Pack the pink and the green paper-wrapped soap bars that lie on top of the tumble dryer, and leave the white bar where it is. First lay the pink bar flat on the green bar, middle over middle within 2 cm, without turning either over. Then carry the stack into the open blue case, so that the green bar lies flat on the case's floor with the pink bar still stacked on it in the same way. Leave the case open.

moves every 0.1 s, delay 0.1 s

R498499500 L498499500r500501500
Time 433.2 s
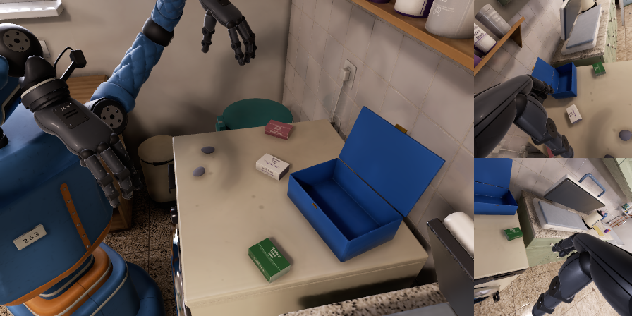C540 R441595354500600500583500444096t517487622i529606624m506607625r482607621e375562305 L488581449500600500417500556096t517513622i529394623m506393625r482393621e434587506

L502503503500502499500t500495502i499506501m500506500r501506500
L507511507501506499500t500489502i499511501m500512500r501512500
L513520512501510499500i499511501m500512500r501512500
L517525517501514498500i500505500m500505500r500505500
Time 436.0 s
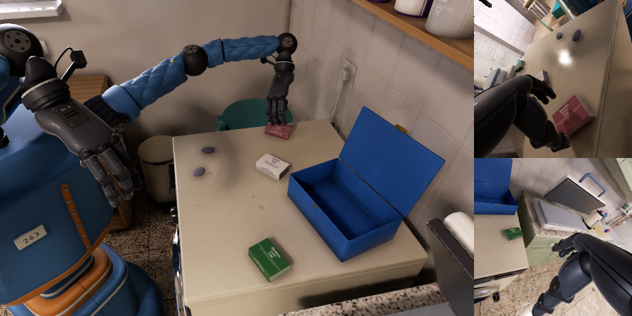C540 R441595354500600500583500445096t517487622i529606624m506607625r482607621e375562305 L531649487525597496544492589073t517498623i528409625m506408625r483408621e460605495

hold
hold
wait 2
L495497499
L495496499
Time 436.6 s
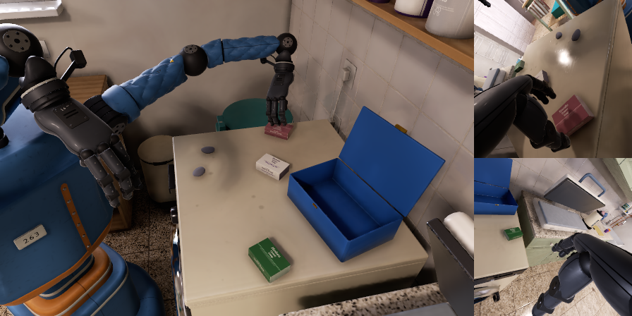C540 R441595354500600500583500444096t517487622i529606624m506607625r482607621e375562305 L531649487525597496544492589073t517498623i528409625m506408625r483408621e459605496

hold
hold
L497507499
L497517499
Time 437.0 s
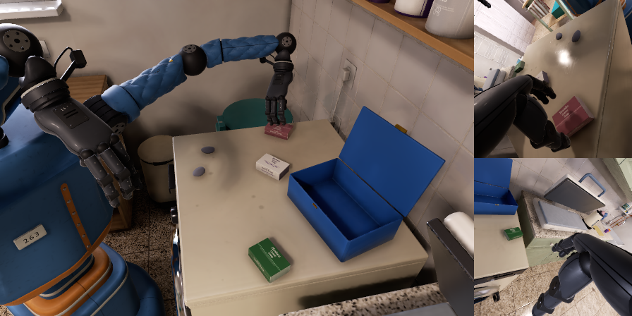C540 R441595354500600500583500445096t517487622i529606624m506607625r482607621e375562305 L531649487525597496544492589073t517498623i528409625m506408625r483408621e459606497

L496523500
L496523500501500500500
L496520499
L497514499
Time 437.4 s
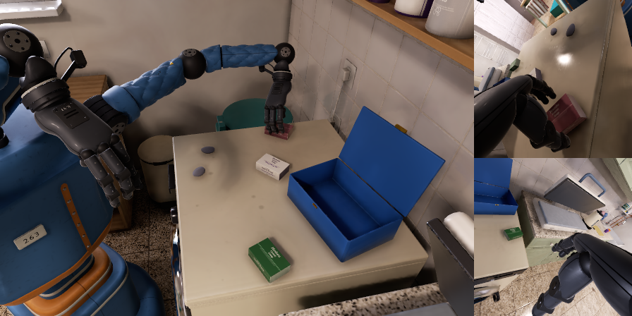C540 R441595354500600500583500445096t517487622i529606624m506607625r482607621e375562305 L530659487525597497544491589073t517498623i528409625m506408625r483408621e458611499

L497506500
L497500500
Lt500496500i500502500m500503500r500503500
Lt500493500i500504500m500505500r500505500
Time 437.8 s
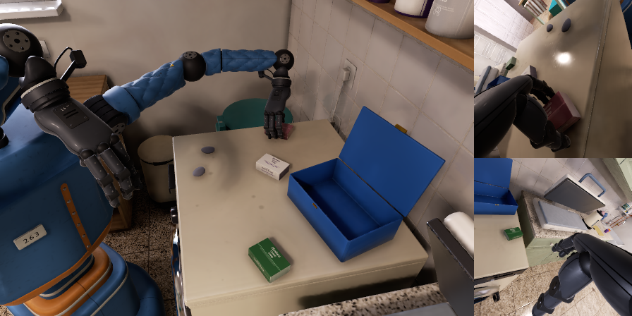C540 R441595354500600500583500445096t517487622i529606624m506607625r482607621e375562305 L530662487525597497544491589071t517497623i528409625m506410625r483409621e458612499

Lm500505500r500505500
Lt500494500i500504500m500505500r500505500
Lt500495500i500504500m500505500r500505500
Lt500495500i500504500m500505500r500505500
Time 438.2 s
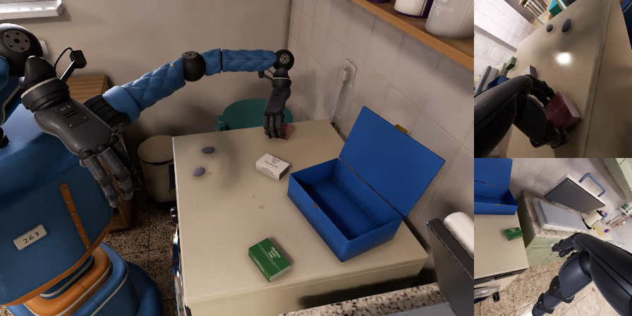C540 R441595354500600500583500444096t517487622i529606624m506607625r482607621e375562305 L530662487525597497544491589059t517490623i527413625m506416625r484415621e458612499

Lt500496500i500504500m500505500r500505500
Lt500496500i500505500m500505500r500505500
Lt500501500m500500499r500505500
Li500505500m500499500r500501500
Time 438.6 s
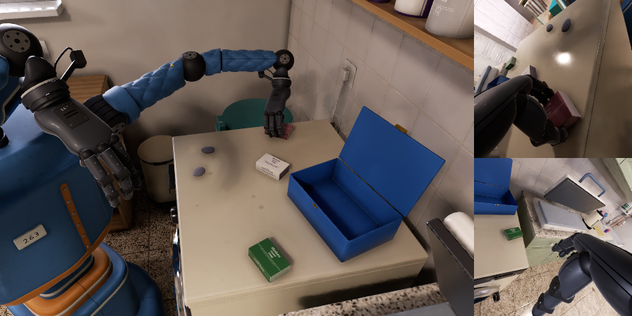C540 R441595354500600500583500445096t517487622i529606624m506607625r482607621e375562305 L530662487525597497544491589054t517489623i527418625m506419624r485421621e458612499

Li500505500r500499500
Li500505500
Lt500495500i500501500m500501500r500501500
Lt500488499i500503499m500503499
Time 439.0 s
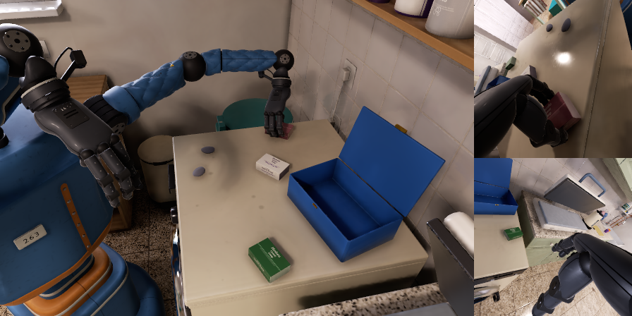C540 R441595354500600500583500445096t517487622i529606624m506607625r482607621e375562305 L530662487525597497544491589053t517488623i527420625m506419624r484420621e458612499

Lt501482498i500506499m500505499r500502500
Li499508499r500502500
Lt501484498i499511499m500505499r500503500
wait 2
L497486499i499510499
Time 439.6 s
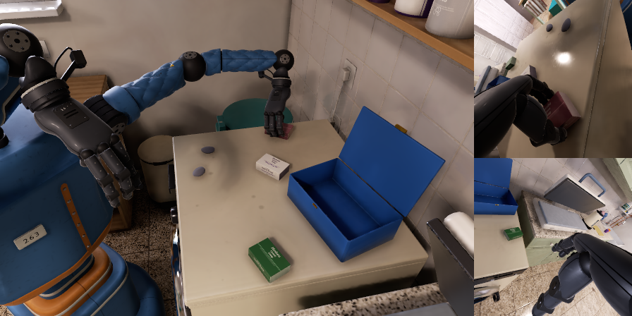C540 R441595354500600500583500445096t517487622i529606624m506607625r482607621e375562305 L530663487525597497544491589051t517487623i527420625m506420624r485420621e458612499

L496474496
L492468484500501500500
L488469470500502500500e493492504
L484477459500504500500e491497506
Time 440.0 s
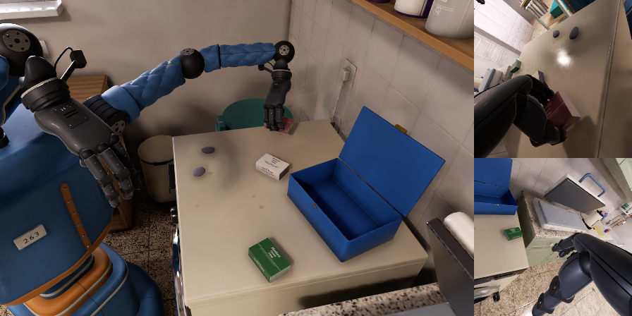C540 R441595354500600500583500444096t517487622i529606624m506607625r482607621e375562305 L528651480525597497546491589051t517487623i527420625m506420624r485420621e456609500

L482487451500505500500
L480495448500505500500
L480497447499506500500
L480497447499507500500
